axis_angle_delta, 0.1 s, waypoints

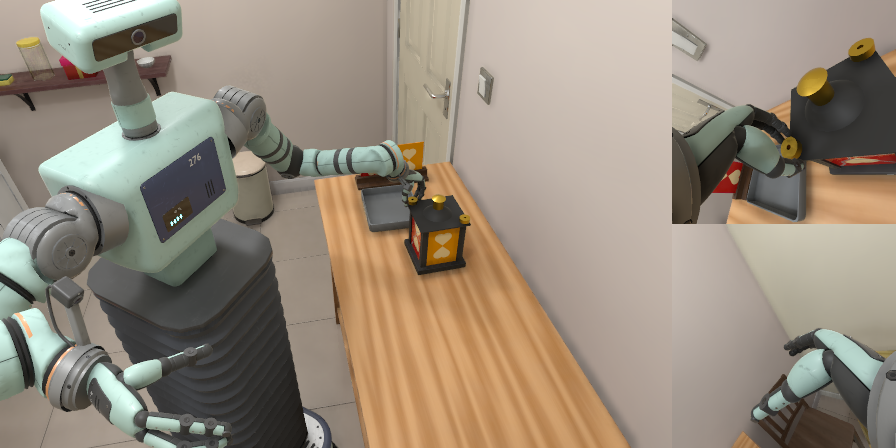R 445 -341 582, 61 75 -26, 77 -63 1, 81, tips 13 -10 103, 18 89 104, 3 90 105. L 308 544 178, 0 1 -100, -32 -95 0, 34, tips 13 -16 105, 20 -62 105, 5 -62 105. Base. Camera 709 -501 1008, -41 65 -63, 87 49 -6

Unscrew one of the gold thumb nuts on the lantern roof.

right position: 0.1 0.0 0.0; rotation: 0.24 0.80 -0.55 0.1
left position: 0.0 0.0 0.0; rotation: -0.02 0.01 -1.00 48.6; gripper: 3.3; thumb: 0.0 0.0 0.0; index: 0.1 0.0 0.0; middle: 0.0 0.0 0.0
base: 0.0 0.0 0.0
